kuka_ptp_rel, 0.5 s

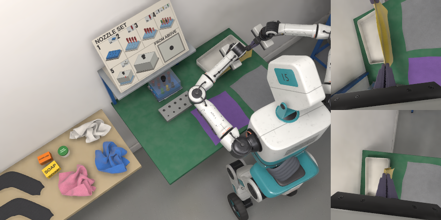R joints 125 35 -118 93 -79 66 -44, 582 -174 179, 39 6 -92, -91 -13 -39, 2. L joints 100 15 -82 87 76 -97 -12, 550 37 179, 39 6 -92, -91 -13 -39, 2. Torso joints 296. Base. Camera -368 666 1763, 45 -13 -88, -43 -90 -9

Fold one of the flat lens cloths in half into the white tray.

R: PTP_REL {A1 -6.26, A2 -2.04, A3 2.48, A4 -11.99, A5 -1.30, A6 -5.47, A7 -12.40}
R: GRIP(2.0)
L: PTP_REL {A1 0.01, A2 -5.72, A3 -2.80, A4 -9.96, A5 -6.48, A6 2.70, A7 0.44}
L: GRIP(2.2)
